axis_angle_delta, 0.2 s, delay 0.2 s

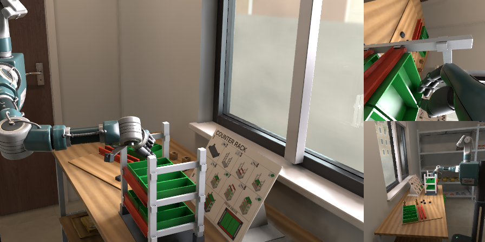R 571 -368 241, 63 20 -75, -24 97 5, 8, tips 14 36 125, 24 58 125, 6 58 125, -10 43 56, -22 42 51. Base. Camera 393 -1628 776, 21 93 -30, 98 -21 2

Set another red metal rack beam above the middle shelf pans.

position: -0.1 1.2 10.7; rotation: 0.14 0.41 -0.90 5.6; gripper: 1.7; thumb: 0.1 -0.5 0.0; index: 0.0 0.5 0.0; middle: 0.0 0.5 0.0; ring: 0.0 -0.1 0.7; little: 0.0 -0.1 0.5
base: 0.0 0.0 0.0
